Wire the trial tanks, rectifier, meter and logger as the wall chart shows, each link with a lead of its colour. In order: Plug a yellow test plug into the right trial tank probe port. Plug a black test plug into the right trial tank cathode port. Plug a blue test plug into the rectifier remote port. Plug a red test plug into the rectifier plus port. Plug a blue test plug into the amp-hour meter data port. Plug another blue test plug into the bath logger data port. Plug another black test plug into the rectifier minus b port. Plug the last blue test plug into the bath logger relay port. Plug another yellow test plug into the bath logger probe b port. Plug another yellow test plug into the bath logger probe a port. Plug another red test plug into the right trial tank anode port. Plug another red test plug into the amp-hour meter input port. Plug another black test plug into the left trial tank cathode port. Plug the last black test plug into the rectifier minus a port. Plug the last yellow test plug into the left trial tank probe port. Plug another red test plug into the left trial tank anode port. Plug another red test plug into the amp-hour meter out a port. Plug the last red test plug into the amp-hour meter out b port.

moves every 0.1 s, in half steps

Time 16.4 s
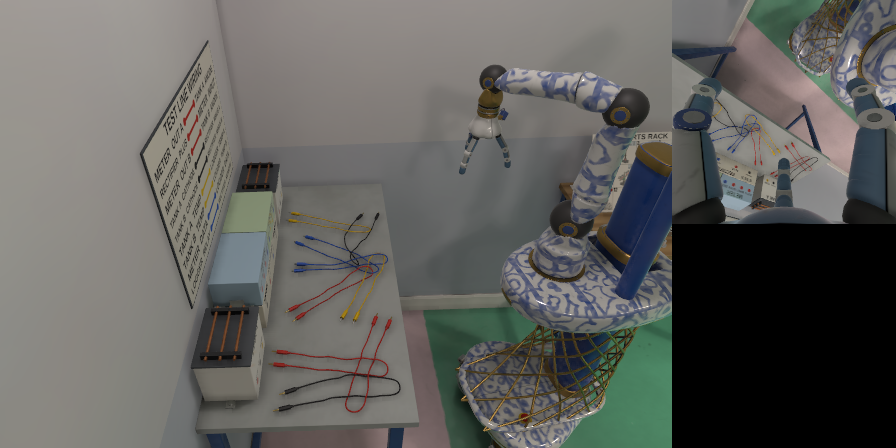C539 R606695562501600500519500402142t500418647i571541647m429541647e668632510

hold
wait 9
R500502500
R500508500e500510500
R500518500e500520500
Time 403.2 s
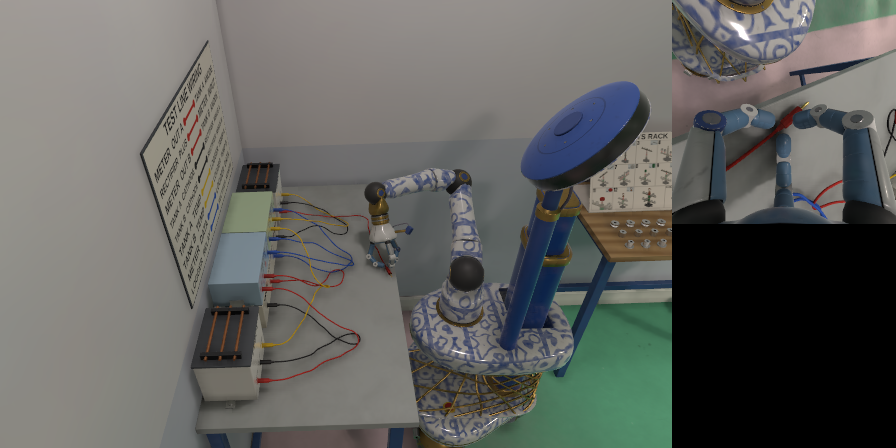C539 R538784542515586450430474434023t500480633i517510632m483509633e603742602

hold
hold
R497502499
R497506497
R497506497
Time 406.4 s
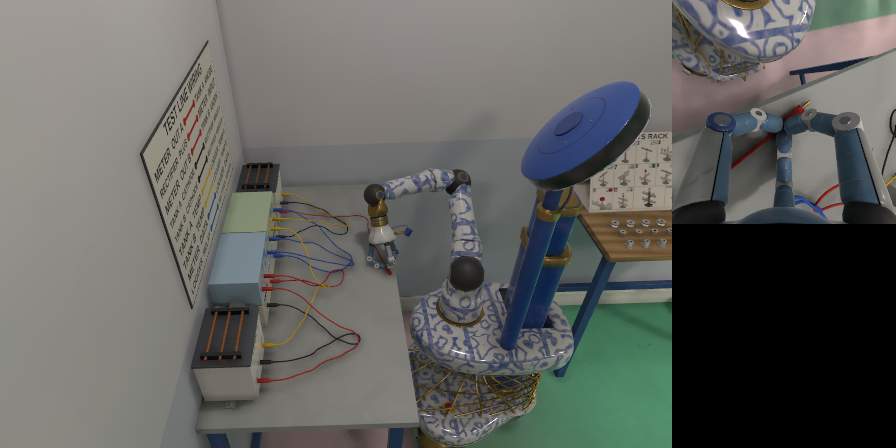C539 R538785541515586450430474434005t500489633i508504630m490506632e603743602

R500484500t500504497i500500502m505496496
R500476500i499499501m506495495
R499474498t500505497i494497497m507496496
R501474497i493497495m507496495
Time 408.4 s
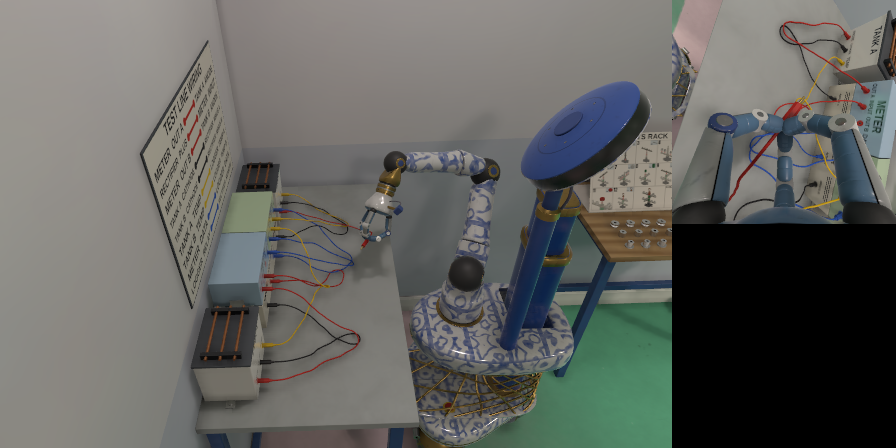C539 R518743530459573445409466522001t500491633i505503630m492506633e619721583

R447456479488560510500
R447456479489560512500
R445458478492558513500
R438466476494558513500
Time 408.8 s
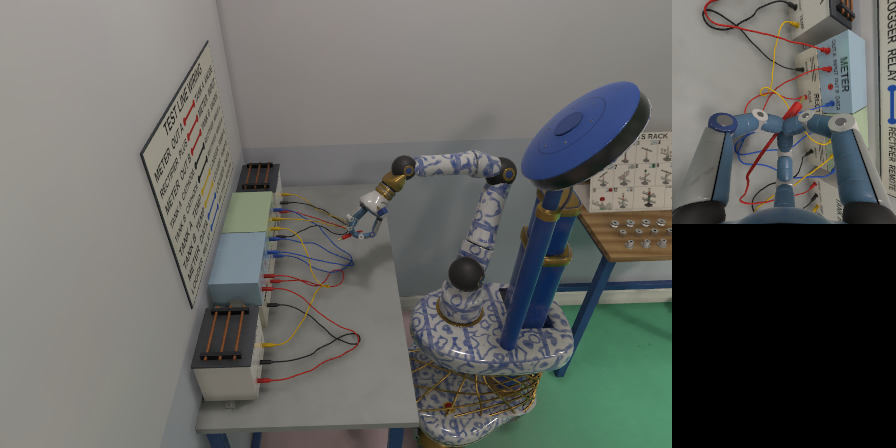C539 R507735527436567462427463557001t500491633i505503630m492506633e625710566

R431476474497560509500
R421492469498556507500
R410510468499550504500
R403530472500542500500
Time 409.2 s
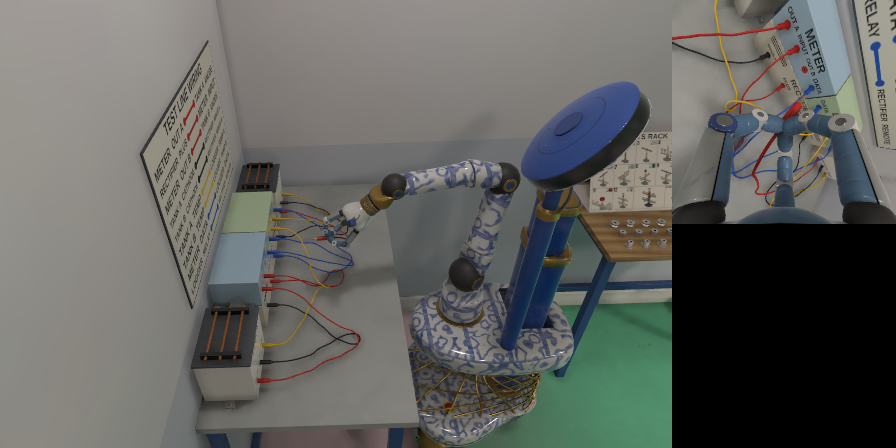C539 R487733520423564494461461584001t500491633i505503630m492506633e617698540

R404546476501534496500
R409560483500522494500
R415570489500508494500
R425564497501502496500
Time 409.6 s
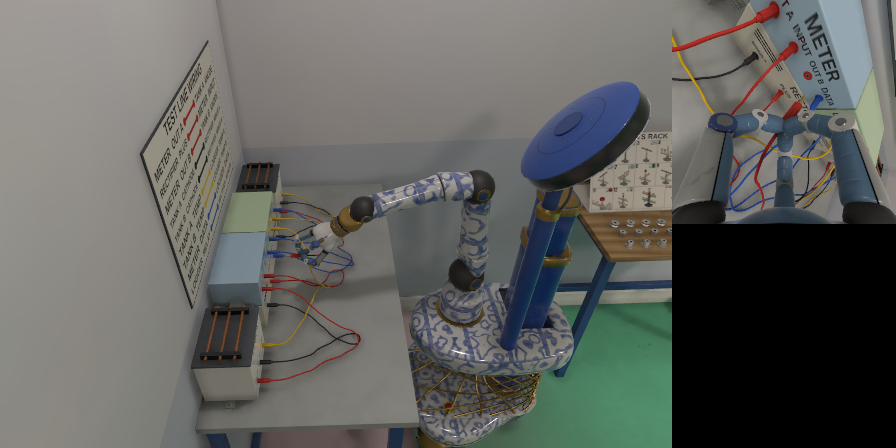C539 R467747517427568504470464588001t500491633i505503630m492506633e595695527

R435550502
R454534502
R471520501
R488508502t500509493i491494493m512491490
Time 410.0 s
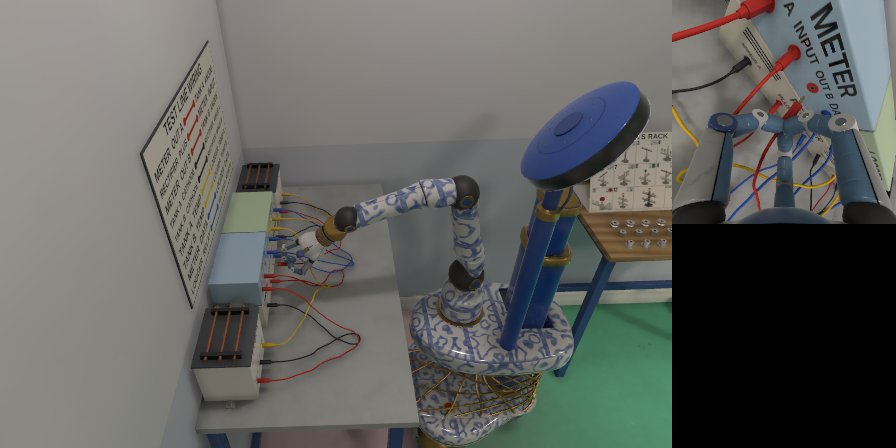C539 R458754517427568504471463588001t500491633i505503630m492506633e584697523

R496502501t500508495i493496495m510493492
hold
hold
R500500500i493495495
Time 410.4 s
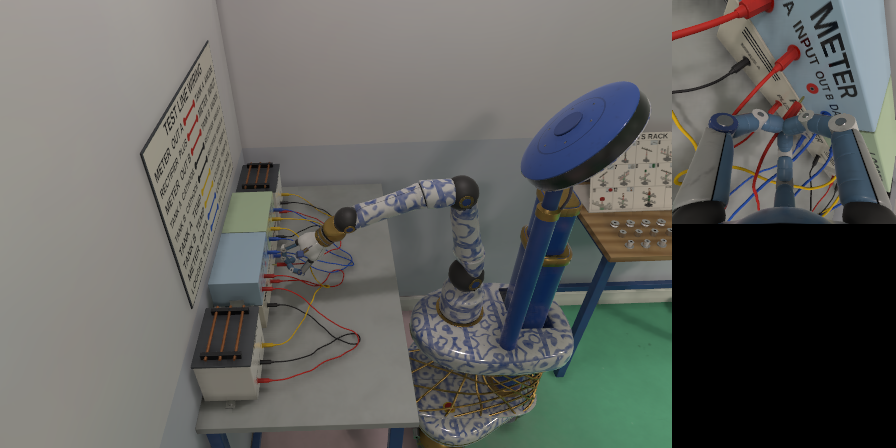C539 R458754517427568504471463588001t500491633i505504630m492506633e583697522

hold
hold
R492496501
R485492499499502498500
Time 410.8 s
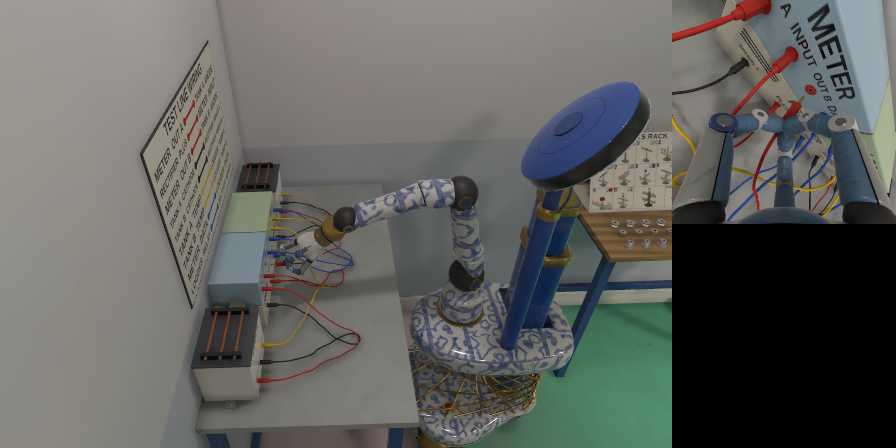C539 R457753517427568504471463588001t500491633i505503631m492506633e583697522

R484492497
R487494498
R490498501
R493502504
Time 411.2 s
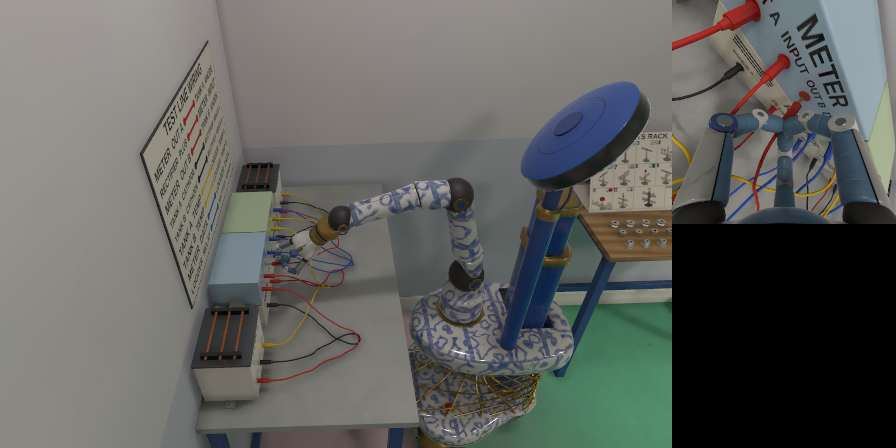C539 R454752517428569505471464589001t500491633i505503631m492506633e580698521

R495504504
R495506504
R494502502
R494498500
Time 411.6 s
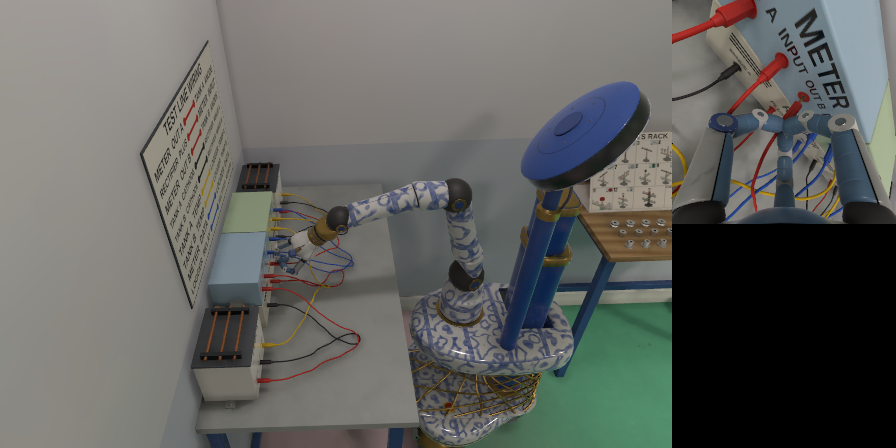C539 R453753517427569504471464589001t500491633i505503630m492506633e579698521

hold
hold
hold
R497500499
R494500500
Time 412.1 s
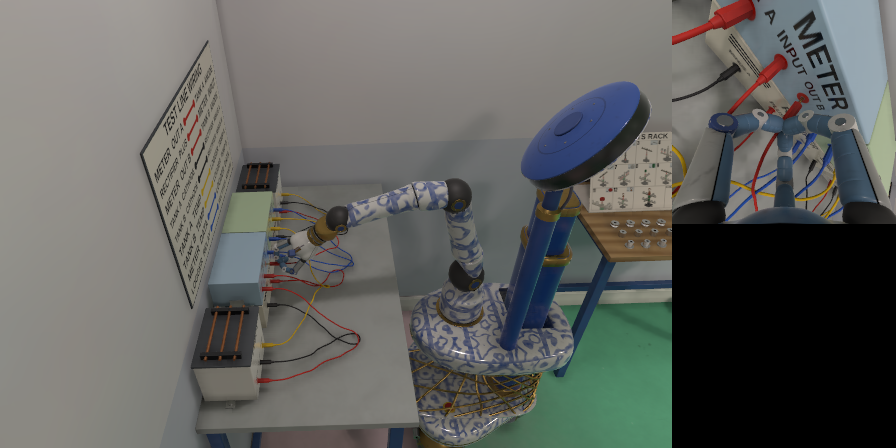C539 R453753517427569505471464589001t500491633i505503630m492506633e578698521

R490500501t500509494i492495494m511492491
R487500500t500510493i491494493m513491490
R487502500t500511492i490494491m514491488
R490500501i489493491
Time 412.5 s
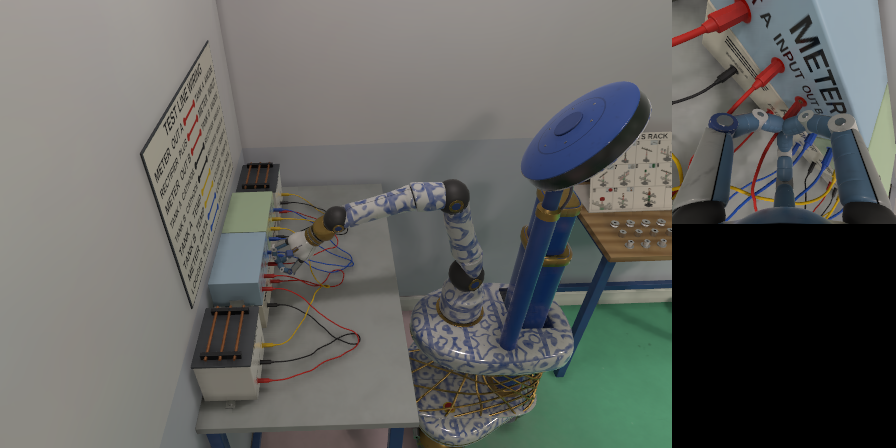C539 R451753517428569505471464589001t500491633i505503630m492506633e576698521

R487500500m515490487
R485502499
R484502501
R482502502
